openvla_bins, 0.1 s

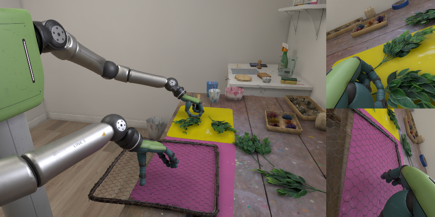R -21 204 711, 24 95 19, 71 -31 63, 96, tips 15 -12 123, 21 106 124, 4 106 125, -13 107 122, -28 104 102. L 173 51 1161, 16 98 7, -98 15 15, 0, tips 17 -38 106, 19 -51 108, 7 -45 63, -10 -44 56, -22 -42 51. Camera 1293, -2 -93 -37

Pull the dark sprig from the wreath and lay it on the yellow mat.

128 126 128 128 128 128 255 127 134 129 128 125 129 128 125 128 128 125 128 128 126 130 128 128 128 128 128 128 0 128 130 129 128 126 129 128 128 128 128 128 128 128 128 128
